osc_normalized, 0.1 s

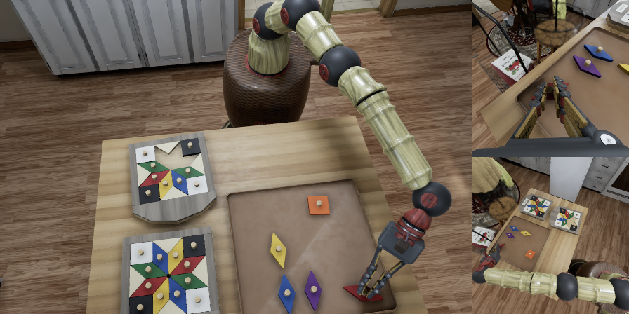R 894 313 44, 61 -37 -70, -52 -85 0, 13. Base. Camera 1160 16 1025, -54 -7 -84, -11 99 -1

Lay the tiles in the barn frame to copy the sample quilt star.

[0.001, -0.011, 0.040, 0.000, 0.000, 0.000, 1.00, 0.000, 0.000, 0.000]
